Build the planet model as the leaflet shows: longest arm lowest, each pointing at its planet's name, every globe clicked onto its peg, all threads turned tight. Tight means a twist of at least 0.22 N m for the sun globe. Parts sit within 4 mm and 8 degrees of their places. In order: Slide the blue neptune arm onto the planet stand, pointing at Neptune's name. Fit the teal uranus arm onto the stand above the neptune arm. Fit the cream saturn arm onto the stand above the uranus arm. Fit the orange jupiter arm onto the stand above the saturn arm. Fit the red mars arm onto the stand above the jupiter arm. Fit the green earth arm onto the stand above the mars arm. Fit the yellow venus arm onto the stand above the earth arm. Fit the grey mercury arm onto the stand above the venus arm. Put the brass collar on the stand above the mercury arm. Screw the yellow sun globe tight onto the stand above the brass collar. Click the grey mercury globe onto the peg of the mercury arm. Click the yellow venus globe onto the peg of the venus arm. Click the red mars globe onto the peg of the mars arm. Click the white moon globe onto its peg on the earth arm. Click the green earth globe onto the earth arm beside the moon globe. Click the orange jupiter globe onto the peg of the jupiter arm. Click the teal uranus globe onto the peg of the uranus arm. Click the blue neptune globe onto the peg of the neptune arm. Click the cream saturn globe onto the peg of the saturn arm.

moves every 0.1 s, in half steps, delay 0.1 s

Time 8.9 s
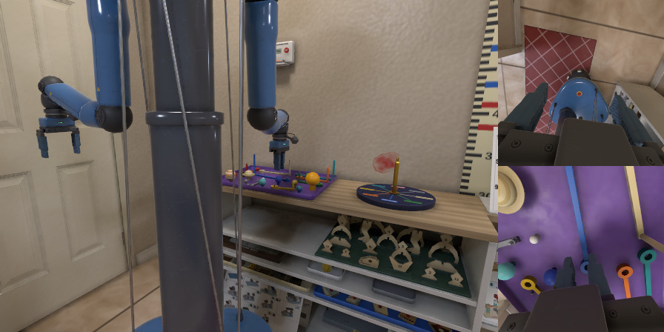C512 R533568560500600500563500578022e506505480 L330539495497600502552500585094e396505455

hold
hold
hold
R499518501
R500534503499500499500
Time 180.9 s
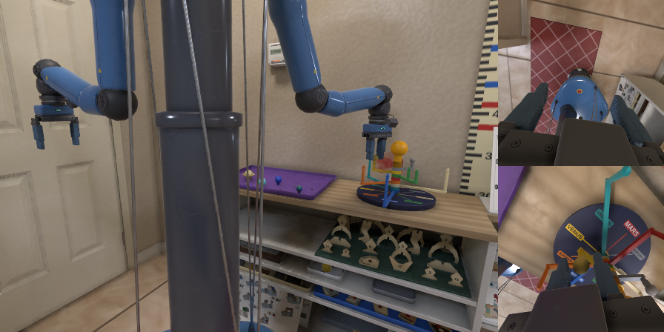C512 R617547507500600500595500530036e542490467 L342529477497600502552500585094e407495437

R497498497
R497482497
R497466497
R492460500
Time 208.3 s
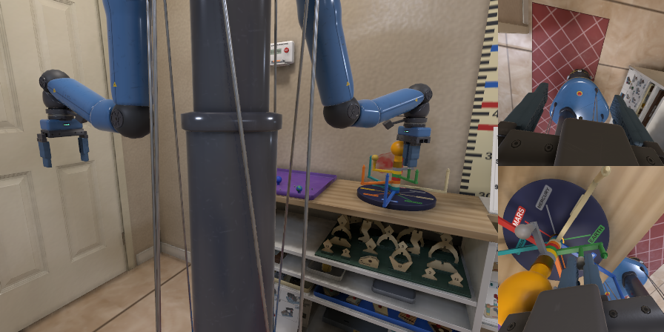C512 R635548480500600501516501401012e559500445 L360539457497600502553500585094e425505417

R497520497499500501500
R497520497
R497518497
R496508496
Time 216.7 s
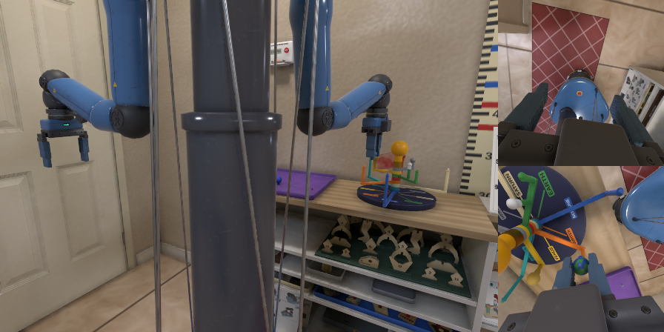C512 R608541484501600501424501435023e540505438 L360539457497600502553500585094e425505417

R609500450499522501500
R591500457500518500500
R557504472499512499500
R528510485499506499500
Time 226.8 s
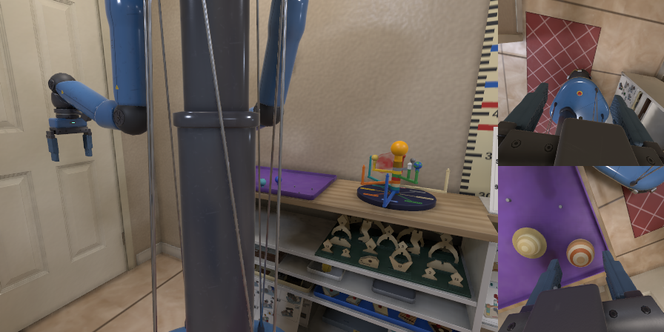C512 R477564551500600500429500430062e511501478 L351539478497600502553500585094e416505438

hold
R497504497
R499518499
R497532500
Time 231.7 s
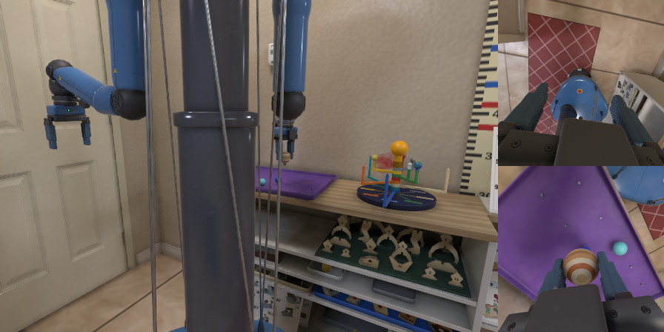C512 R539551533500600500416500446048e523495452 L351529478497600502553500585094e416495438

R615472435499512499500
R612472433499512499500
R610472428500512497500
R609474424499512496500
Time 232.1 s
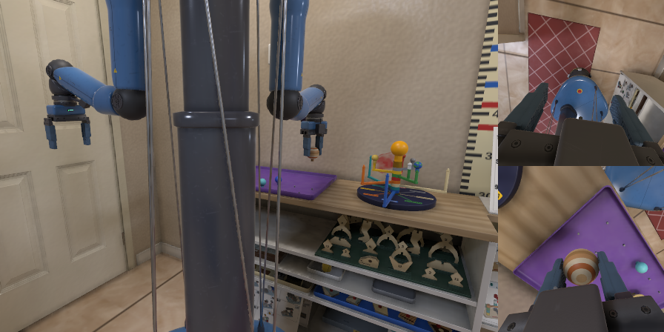C512 R565544519499600501411500454048e520495448 L351529478497600502553500585094e416495438

R609476421497512497500
R606478419499512499500
R600484419499510499500
R588492426499510499500
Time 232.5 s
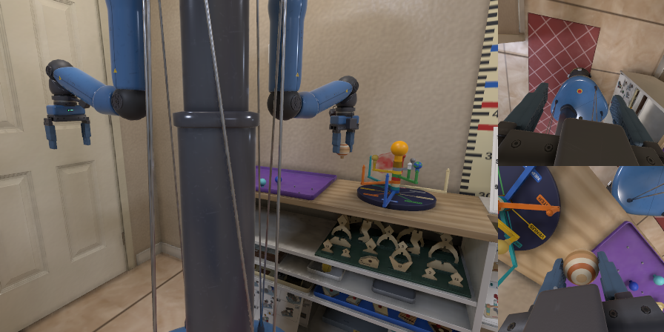C512 R588539502500600501407500462048e520495451 L351529478497600502553500585094e416495438

R560496446
R533498468499504499500
R515500481
R507500490
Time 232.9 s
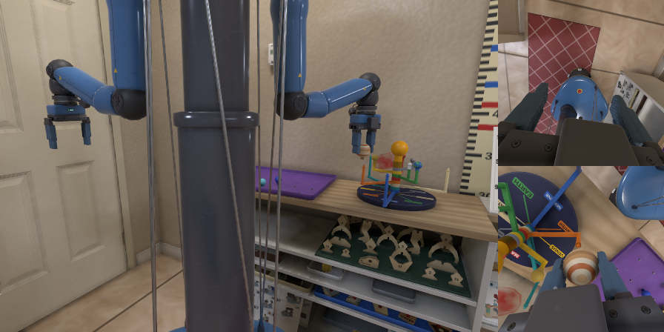C512 R600538492500600500406500467048e525495455 L351529478497600502553500585094e416495438

R503500494
hold
hold
R499514496
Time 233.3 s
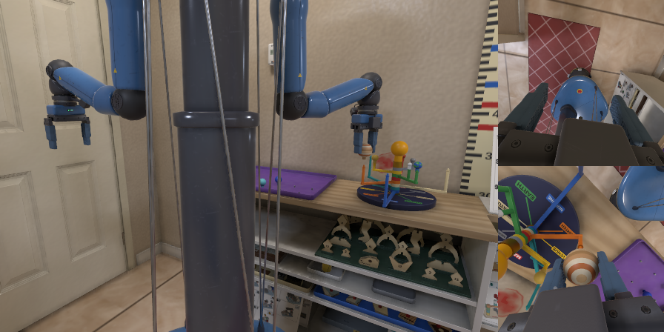C512 R600538491500600500406500467048e525495455 L351529478497600502553500585094e416495438

R500526494
R499524496
R497514497
R497512497
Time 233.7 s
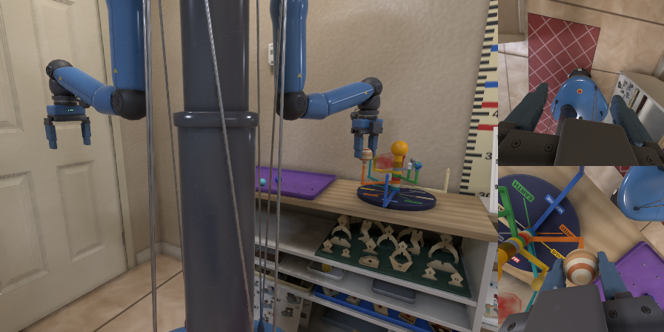C512 R601542491500600500406500467048e525495455 L351529478497600502553500585094e416495438

R499510496
R499510496
R497508497
hold
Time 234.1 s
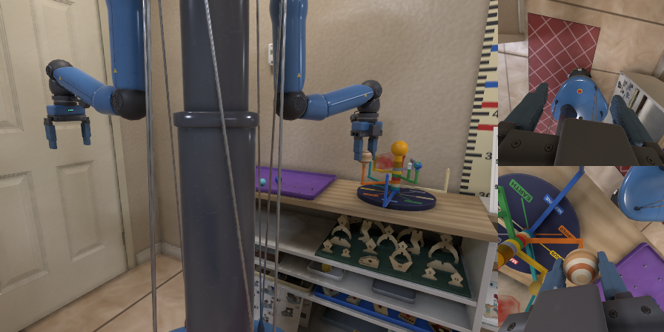C512 R601545491500600500406500466048e525495455 L351529478497600502553500585094e416495438

R497504497
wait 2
R499510499
R499514499
R499520499
R499522499501500501500
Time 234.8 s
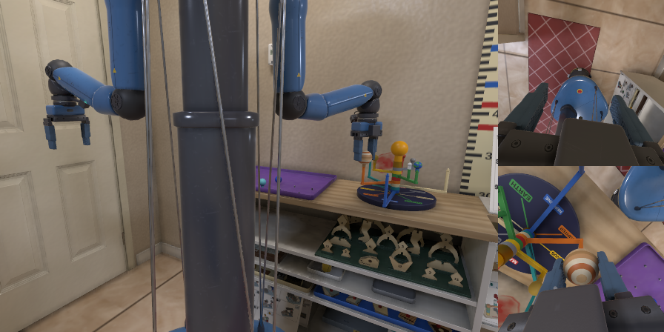C512 R601545491501600500406501467048e525495455 L351529478497600502553500585094e416495438

R499522499
R499520499
R499510499
R499500499
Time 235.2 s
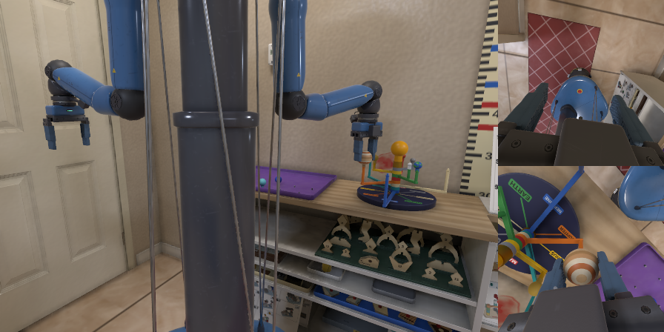C512 R601545491500600500406500467048e525495455 L351529478497600502553500585094e416495438

R499496499
hold
hold
hold
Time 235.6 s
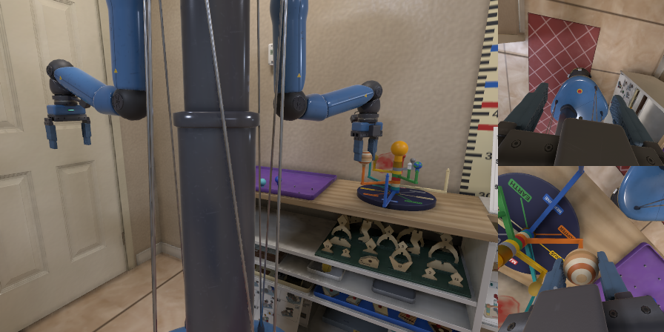C512 R601545491500600500406500467048e524495454 L351529478497600502553500585094e416495438

R499496499500500500514
hold
hold
hold
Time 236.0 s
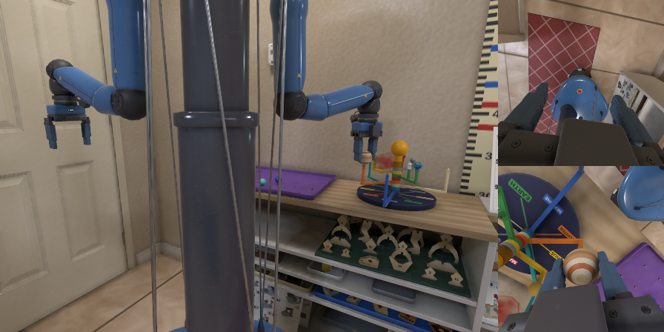C512 R601545491500600500406500467056e524495455 L351529478497600502553500585094e416495438

hold
hold
R499500496
R499482496
R497462497
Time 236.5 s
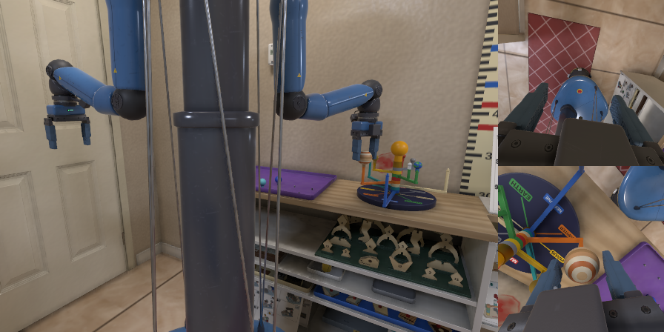C512 R601544491500600500406500467062e525495455 L351529478497600502553500585094e416495438

R496448499501500499500
R490448504
R469468523500496500500
R446494545500490500500
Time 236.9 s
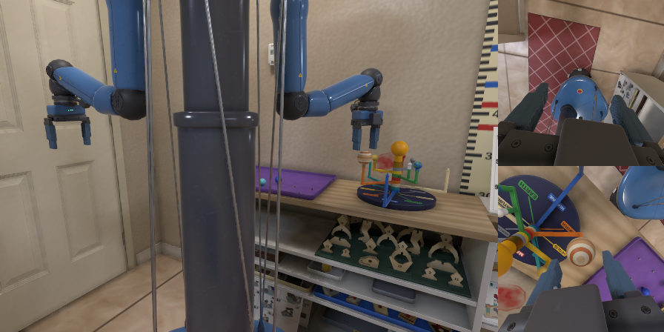C512 R599533492501600501406501466062e525495455 L351529478497600502553500585094e416495438

R421514565500486500500
R402526576500484500500
R393540574501484501500
R390550569501484501500
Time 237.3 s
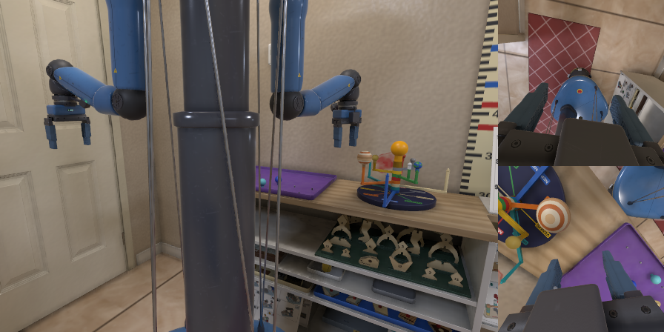C512 R581536508501600500410501456062e520495450 L351529478497600502553500585094e416495438

R385554562501484501500
R384556555501484501500
R382558548501484501500
R376556542501484501500
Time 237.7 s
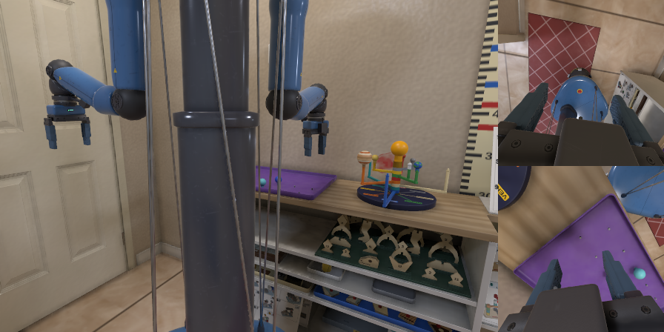C512 R557548521501600499416500445062e520495446 L351529478497600502553500585094e416495438

R373556534501484501500
R373554528501484501500
R375552521501484501500
R381550514501484501500
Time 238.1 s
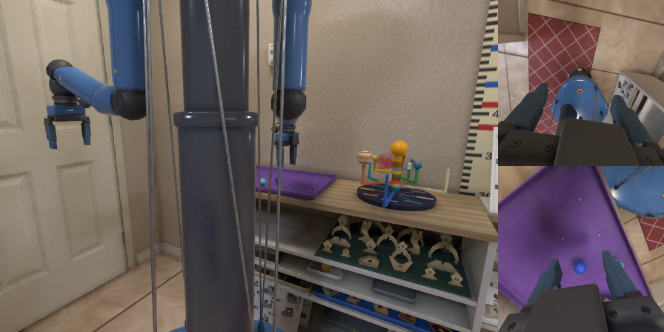C512 R534558528501600499423501437062e522495446 L351529478497600502553500585094e416495438

R411536506501490501500
R445520503501494504500
R470512499
R483508500
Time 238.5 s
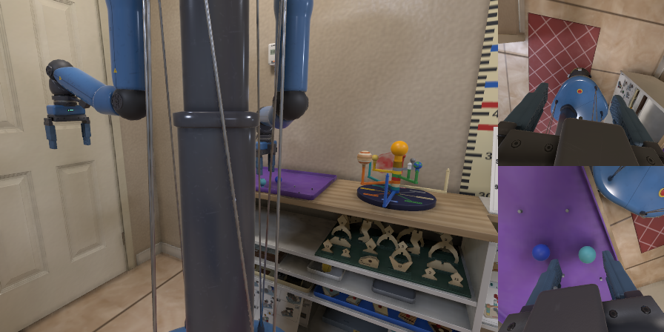C512 R515566530501600500428501430062e524495449 L351529478497600502553500585094e416495438

R490504499500500500500
hold
hold
hold
hold
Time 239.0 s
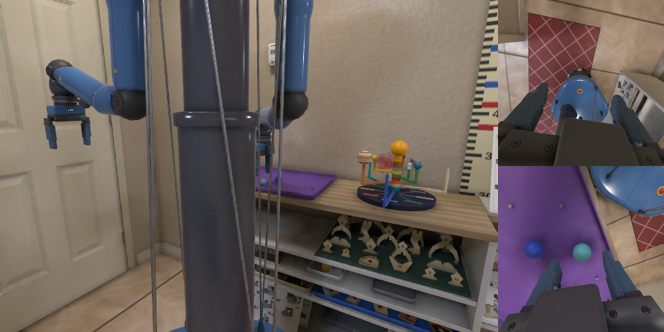C512 R513567531500600500429500430062e524495450 L351529478497600502553500585094e416495438

R497518497500500500482
R496534496
R494544497
R496544499
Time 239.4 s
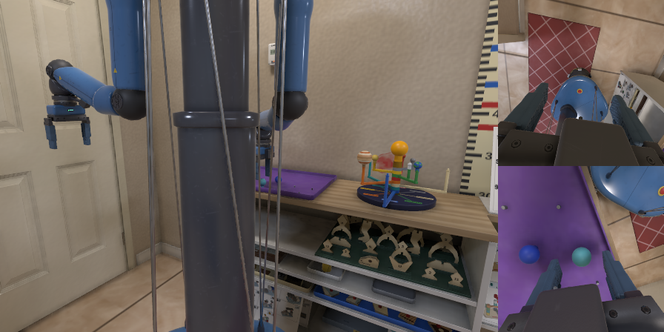C512 R512573530500600500429500430062e524495451 L351529478497600502553500585094e416495438

R497532497
R497518497
hold
hold
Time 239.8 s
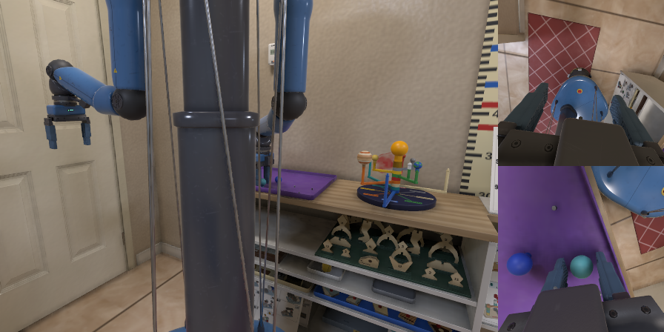C512 R512578530500600500429500430044e523495452 L351529478497600502553500585094e416495438

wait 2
R497502497500500500460
R497502497500500500460
R497500497501500499460
hold
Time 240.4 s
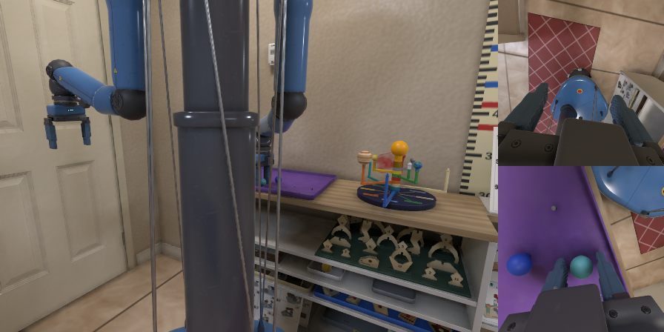C512 R512578530500600500429500430042e523495452 L351529478497600502553500585094e416495438

R497500497500500500465
hold
hold
hold
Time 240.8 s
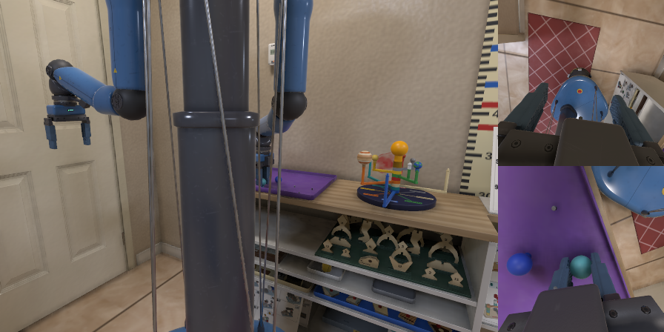C512 R512578530500600500429500430030e523495452 L351529478497600502553500585094e416495438

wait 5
R496502499
hold
hold
hold
R497486497
R499464499
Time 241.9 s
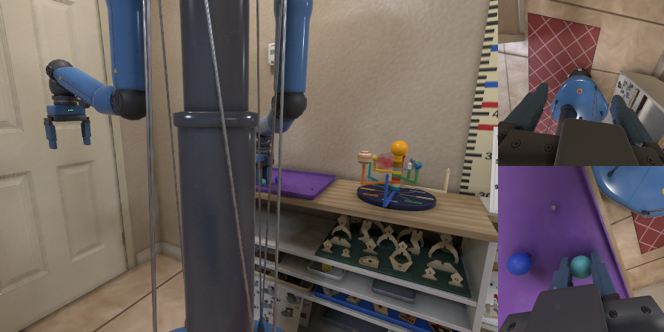C512 R512578530500600500429500430030e523495452 L351529478497600502553500585094e416495438

R511432500500498500500
R528408499500496500500
R552400500499494499500
R574404501499492499500
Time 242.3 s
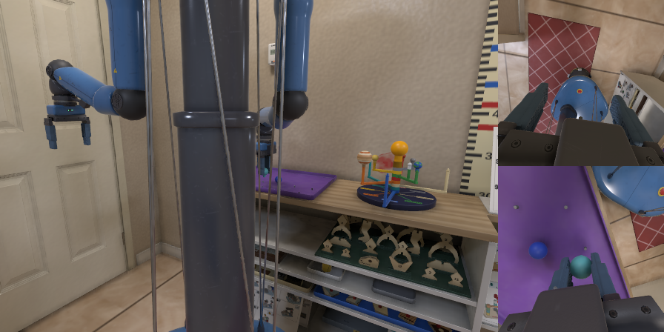C512 R516564531499600501430500429030e524495449 L351529478497600502553500585094e416495438

R592416502499490499500
R605432504499488499500
R616456506499486499500
R625478506500486497500
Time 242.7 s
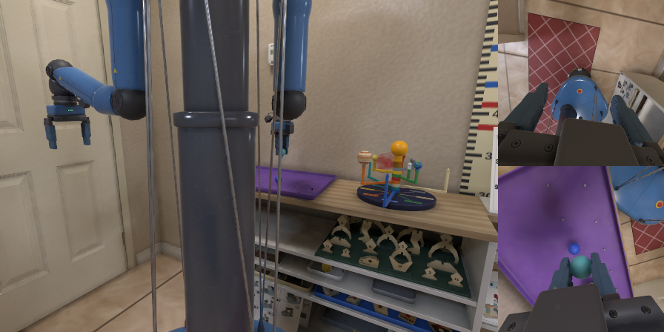C512 R539543532499600501436500423030e523495452 L351529478497600502553500585094e416495438

R630492506500486497500
R630498506500486497500
R630500506500486497500
R630500506500486497500
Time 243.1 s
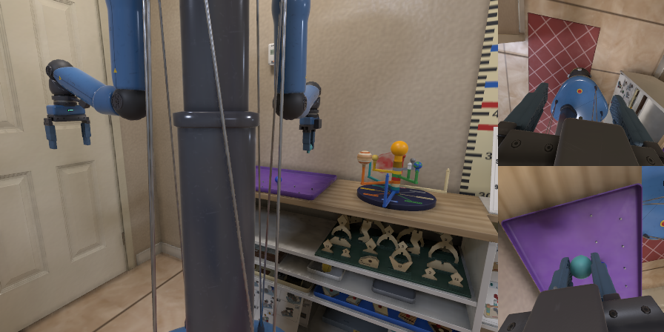C512 R564542534499600500444500417030e526495459 L351529478497600502553500585094e416495438

R630500506499486499500
R630500506499486499500
R633500506501486499500
R630498506501486499500
